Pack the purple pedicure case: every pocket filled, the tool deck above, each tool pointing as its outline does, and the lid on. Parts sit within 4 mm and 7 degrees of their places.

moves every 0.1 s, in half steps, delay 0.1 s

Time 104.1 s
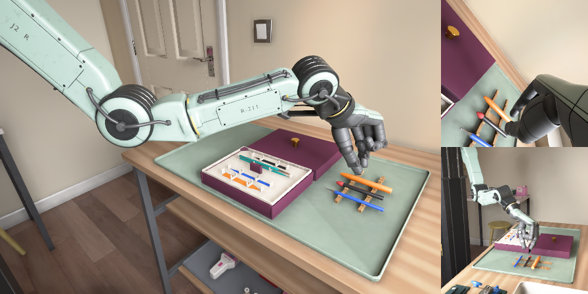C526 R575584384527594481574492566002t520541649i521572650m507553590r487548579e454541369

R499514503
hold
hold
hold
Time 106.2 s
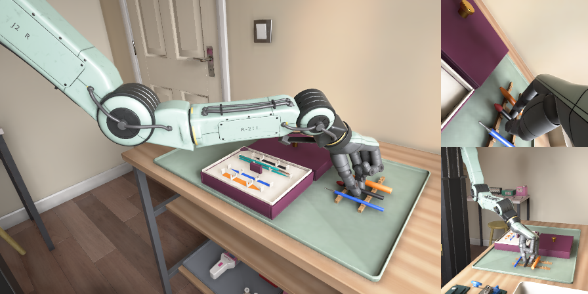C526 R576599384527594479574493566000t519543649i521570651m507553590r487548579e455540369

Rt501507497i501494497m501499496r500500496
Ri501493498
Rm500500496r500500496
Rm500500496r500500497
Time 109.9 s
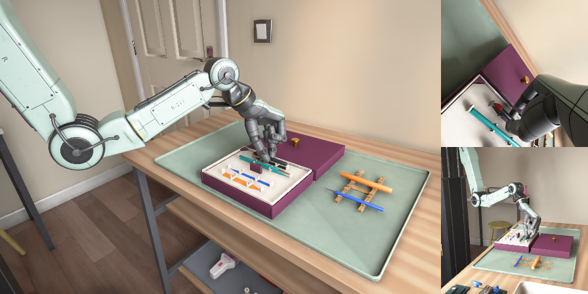C526 R527590412516593468574510566000t520544648i522569650m508554578r487551569e421556378

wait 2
Rt500503499i500497499
Rt500499500i500501500
hold
Ri500501500
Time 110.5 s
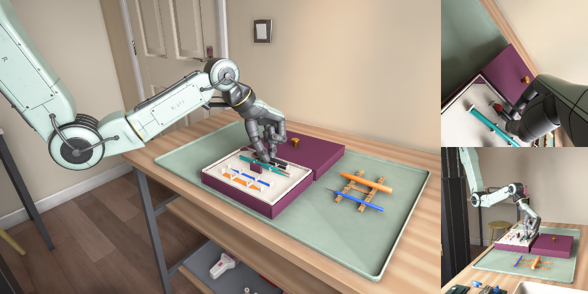C526 R527590412516593468574510566000t519543649i521569650m508554578r487551569e421556378

Rt500499500i500501500
Rt500498500i500502500
Rt500498500
Rt500498500m500500502r500499504
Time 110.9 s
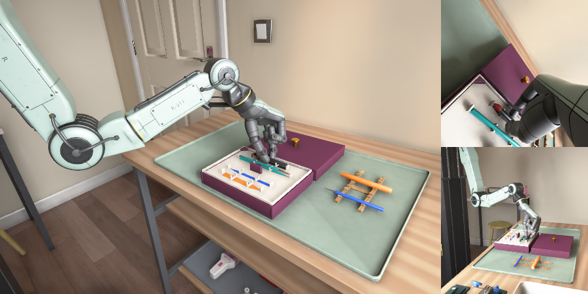C526 R527590412516593468574510566001t519542649i522571650m508554578r487551569e421556378

Ri499501500m500501505r500499506
Rm500499508r500499507
Rr500499506
Rm499500503
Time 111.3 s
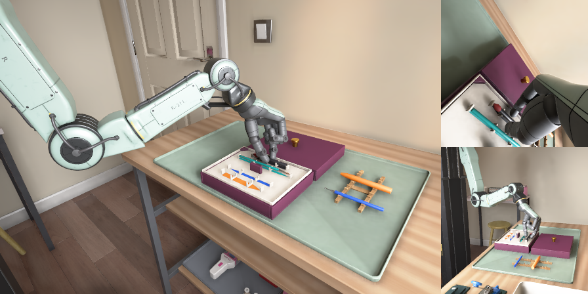C526 R527590412516593468574510566004t519540649i521572650m508553583r487549575e421556378

Rm499500502
Rm500500502
hold
R500490500t500497500i499503500m500500501
R500476500m500500501r500500501
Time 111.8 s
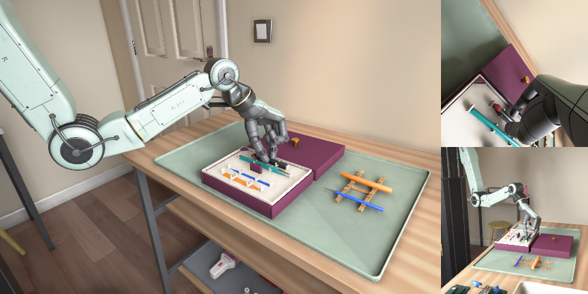C526 R527590412516593468574510566003t519540649i521572650m508553588r487549578e421556378

R507462492505500497500i500502500m500500501
R519454480513498494500
R538460458522498490500
R559474439531496485500
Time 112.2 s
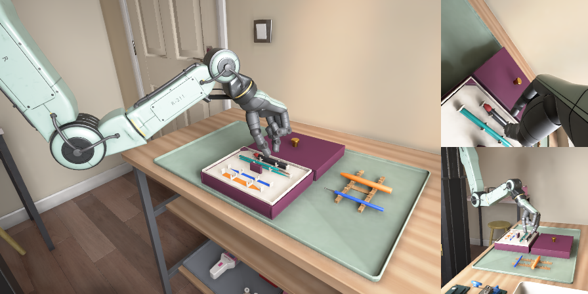C526 R529583411519594473574505567007t519537649i521575650m508553589r487549579e422556377

R573486425533496485500
R579494420530498484500
R582500421518500487500
R583502423506502493500
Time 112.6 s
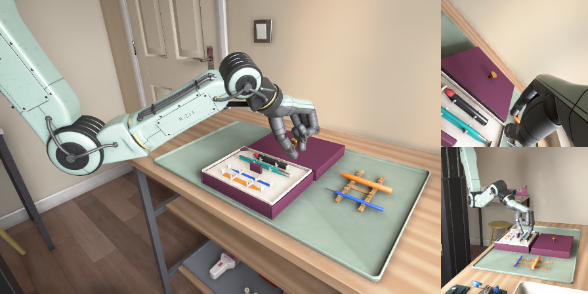C526 R544579396530595495571481567007t519537649i521575650m508553589r487549579e427555370

R586500428493504499500
R585502431483506501500
R580506435479506503500
R571510444480506505500
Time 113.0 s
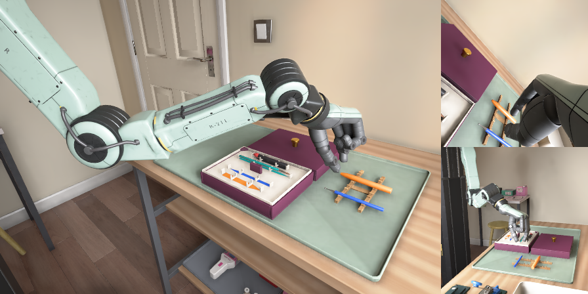C526 R564579380531595492573481566007t519537649i521575650m508553589r487549579e443548365

R555516458484504503500
R537526471487502502500
R521528483
R509526496496502500500
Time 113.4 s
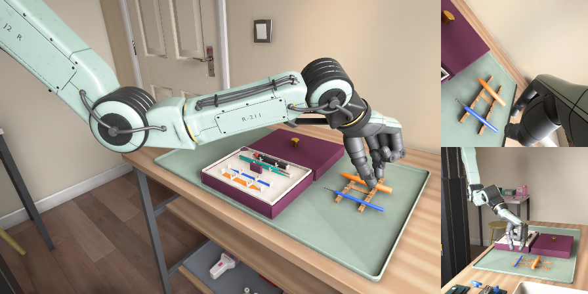C526 R576583369528594481575491566007t519537649i521575650m508553589r487549579e455540363

R500518500
hold
hold
R501502502
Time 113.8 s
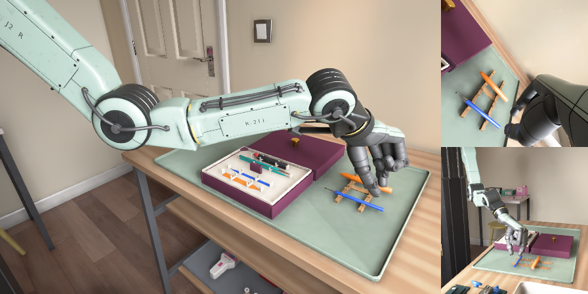C526 R577587368528594479576492565007t519537649i521575650m508553589r487549579e456539363

R501510502
R501520502
R501534502
R501544502
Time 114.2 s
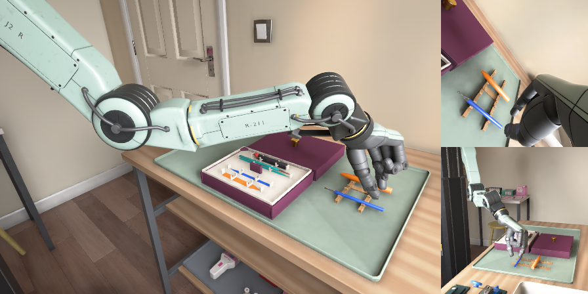C526 R577589368528594479576493565007t519537649i521575650m508553589r487549579e456539363

R500542500
R500532500
R498520501
R498510501
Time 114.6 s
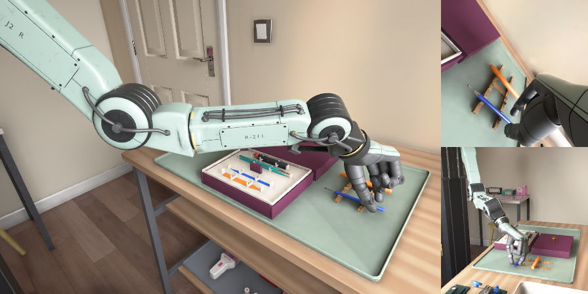C526 R578598368528594479576493565007t519537649i521575650m508553589r487549579e456539363

R500504500
hold
hold
Rt500502500i500498500
Rt500505500i500495500
